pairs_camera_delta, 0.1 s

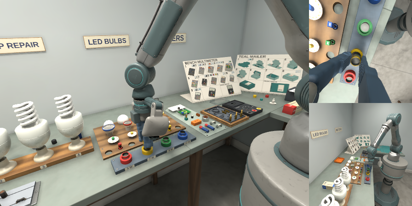R -23 145 541, 7 94 35, 49 27 -83, 25. Base. Camera 385, -6 -93 -37

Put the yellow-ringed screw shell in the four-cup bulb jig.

position x=+0 y=+2 z=+1 grip=-11 | base forward=+0 left=+0 turn_left=+0.0
